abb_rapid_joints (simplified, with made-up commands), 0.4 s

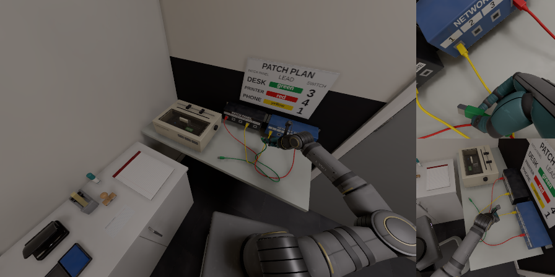R joints 74 81 91 106 98 -53 -52, 563 -20 122, 41 80 -44, 28 -57 -77, 1, tips 13 30 104, 13 49 105, 6 38 52. Torso joints 523. Base. Camera 17 175 693, 65 14 -74, 21 -98 0
MoveAbsJ [74.4,81.0,90.7,105.6,98.4,-53.1,-52.2], v10, fine, tool0;
g_MoveTo 1.2;
Set_thumb [12.9,29.9,103.8];
Set_index [13.3,49.3,104.6];
Set_middle [5.6,38.2,52.4];
Set_torso [522.6];
Set_base [0.0,0.0,0.0];

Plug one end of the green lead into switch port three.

MoveAbsJ [81.7,85.9,90.9,99.5,106.0,-51.7,-42.6], v200, fine, tool0;
g_MoveTo 0.2;
Set_thumb [14.0,42.0,99.3];
Set_index [15.2,37.0,100.0];
Set_middle [5.5,37.7,53.0];
Set_base [0.0,-0.1,0.0];
